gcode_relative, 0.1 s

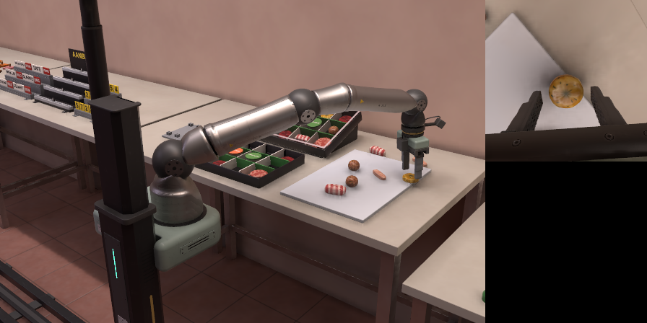R 665 -389 48, 6 -4 -100, -53 -85 0, 63. Base. Camera -831 -1109 762, 66 64 -39, 69 -72 -3

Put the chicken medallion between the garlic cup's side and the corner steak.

G91 G1 X0.1 Y-0.5 Z-2.9
